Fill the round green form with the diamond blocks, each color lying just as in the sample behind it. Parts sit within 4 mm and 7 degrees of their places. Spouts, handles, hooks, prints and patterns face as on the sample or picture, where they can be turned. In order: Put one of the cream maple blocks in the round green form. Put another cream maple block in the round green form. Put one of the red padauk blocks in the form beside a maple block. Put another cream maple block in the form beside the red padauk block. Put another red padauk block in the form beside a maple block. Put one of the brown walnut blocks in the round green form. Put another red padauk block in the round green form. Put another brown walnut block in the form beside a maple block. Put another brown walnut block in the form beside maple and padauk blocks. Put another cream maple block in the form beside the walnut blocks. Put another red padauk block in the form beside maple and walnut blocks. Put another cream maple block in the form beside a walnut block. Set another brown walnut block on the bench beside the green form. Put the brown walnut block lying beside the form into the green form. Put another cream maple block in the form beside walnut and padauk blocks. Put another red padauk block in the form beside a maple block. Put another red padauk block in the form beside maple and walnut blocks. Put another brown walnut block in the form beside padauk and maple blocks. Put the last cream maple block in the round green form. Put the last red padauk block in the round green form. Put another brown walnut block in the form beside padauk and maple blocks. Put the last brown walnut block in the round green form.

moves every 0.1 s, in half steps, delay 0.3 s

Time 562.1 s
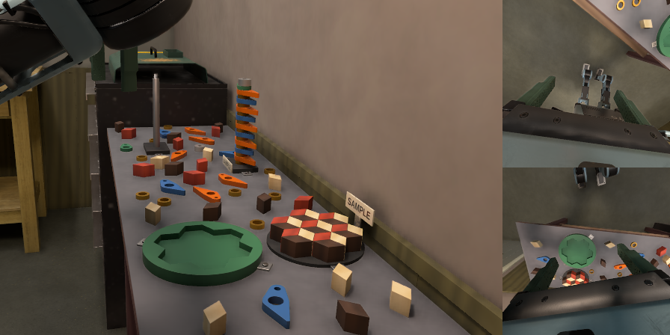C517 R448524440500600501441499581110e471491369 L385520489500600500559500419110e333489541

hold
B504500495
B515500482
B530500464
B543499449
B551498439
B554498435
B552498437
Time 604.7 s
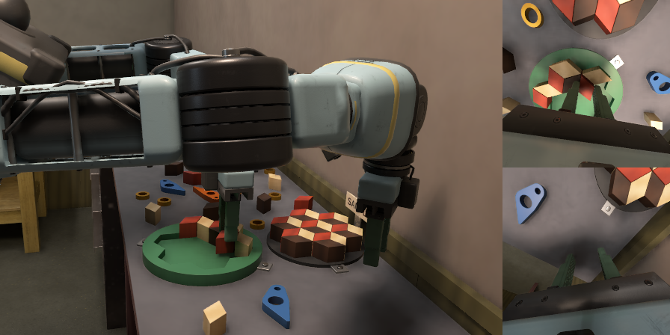C517 R549578413501600500545500590043e497518356 L494586441500600500529500404026e459523510

L500500500500500500510
hold
R493500508500498500500 L498492501
R481500521500492500500 L496476508
R463500540500484500500 L488468530500502500503
R445502560500478500500 L479472566e479478563
R435502573500476500500 L469482592501504502513e468478585
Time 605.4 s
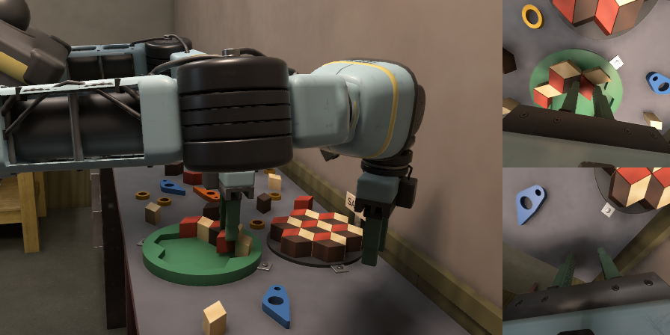C517 R548578414501600500543500590043e497518356 L494585441500600499529500404026e459523510

R432502578500478500500 L465502606501504502500
R432502575500478500500 L465502600501506502500
R431502571500476500500 L465500597501506502500
R431502571501476502500 L465500597501506502500e443498585
R431502574501476502500 L465502597501506502500e441494576
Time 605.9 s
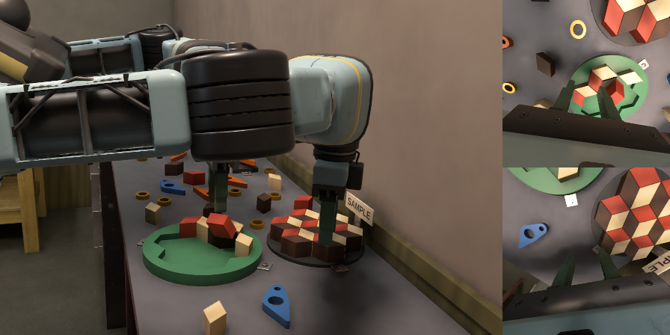C517 R532579432501600500524500597043e498517362 L487580461500600499526499403043e452518528

R432502575500478500500 L465500597500504500500
R433504572498478501500 L465500597500504500500
R433502572500476500500e493494565 L465500597501506502500
R433502572500476500500e490494567 L465500597501506502500
R433502572500476500500e487498567 L465500597500506500500
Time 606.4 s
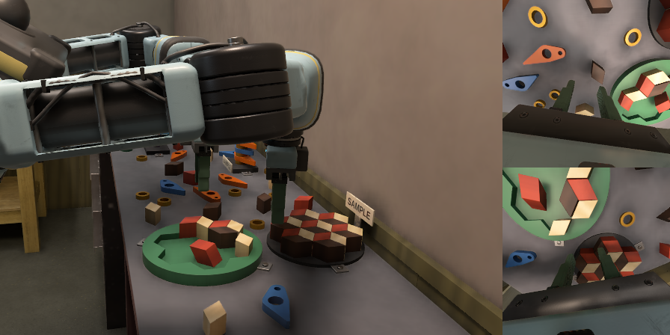C517 R514579452501600500502500600043e498516375 L478580488500600499521499402043e436519551

R431502574501476502500 L465500597500506500500
R434504571501478502500 L465502597501504502500
R439508567500478500500 L464500596503504500500e415506532
R452514555500480500500 L464500596503506500500e416506529
R468518534500484500500 L465500597500506500500e417508521
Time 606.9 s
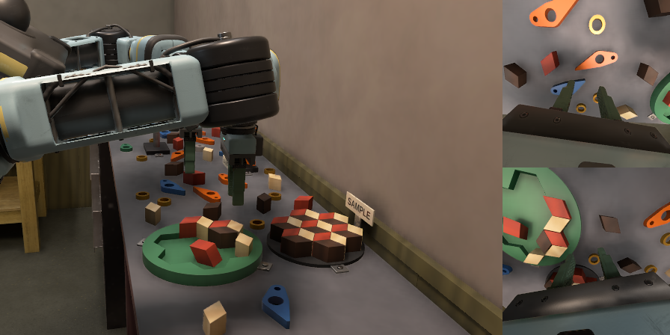C517 R495580472501600500480500598043e495516393 L468580515500600499515499401043e414521567

R484516515500490500500 L467504593500506500500
L469508586501506502500
R500502500 L476514569501504502500
L484518544
L492514522500502500500
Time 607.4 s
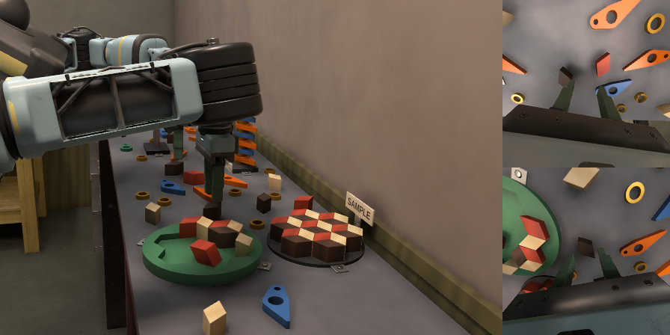C517 R485584482501600500466501594043e491518406 L460580539501600500511500401043e391524574

L499506508
hold
hold
hold
hold
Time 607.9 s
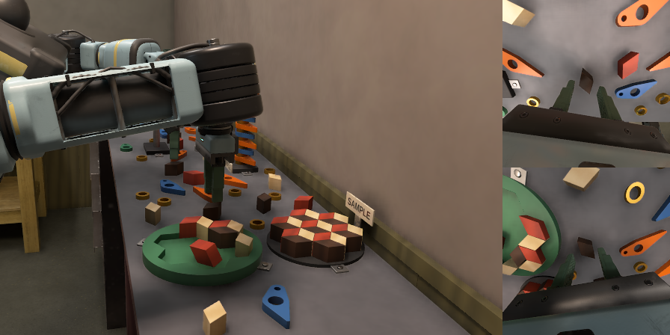C517 R485584482501600500466500594043e491518406 L456584550500600500508500400043e383526575

R498512501
R497522503
R498524501
R500520500
R500514500
R500508500
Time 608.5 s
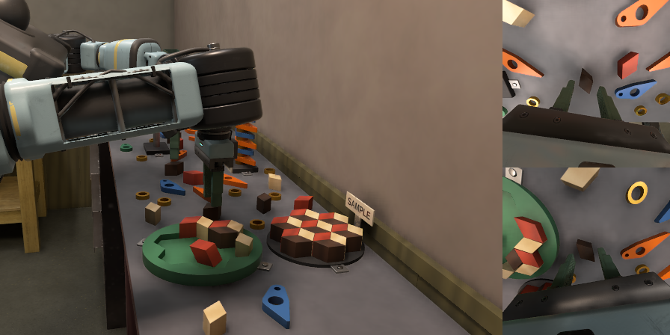C517 R485587483501600500466501594043e491520407 L456584549500600500508500400043e383526575

hold
hold
R500500500501500502480
hold
hold
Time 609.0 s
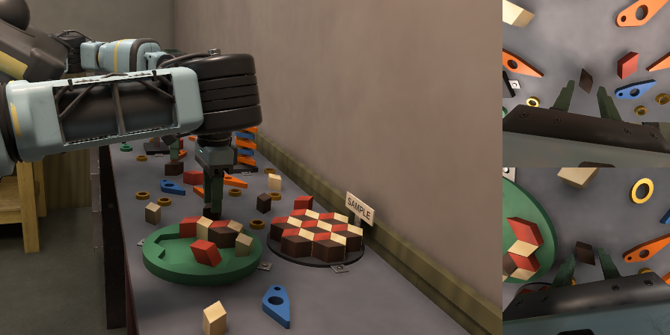C517 R485590483501600500466501594043e491521407 L456584549500600500508500400043e383526575

hold
R500496500
R500482500500500500496
R500466500500502500500
R500456497500506500500
R501450492500514500500
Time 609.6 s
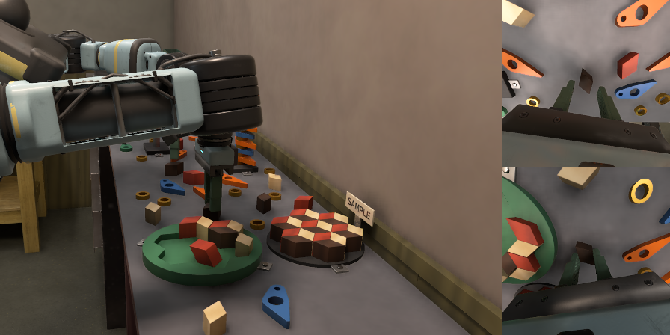C517 R485589483500600500466500594026e491522406 L456584549500600500508500400043e383526575

R505454481500522500500
R508462468500530500500
R512476457500532500500
R514488450500532500500e512480454
R514498447500534500500
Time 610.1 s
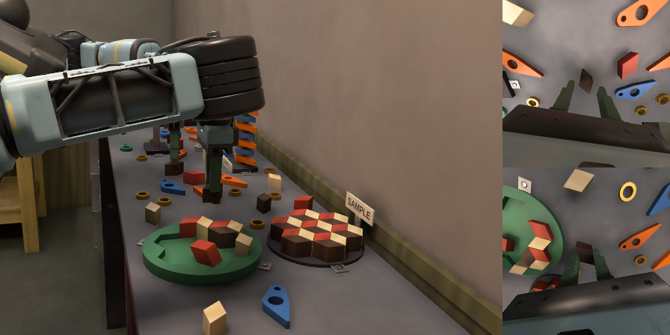C517 R485578480500600501476500597026e492515404 L456584550500600500508500400043e383526575

R511500447500534500500
R513502449498532501500
R514502447498532501500
R514502447500534500500
R513500446500534500500
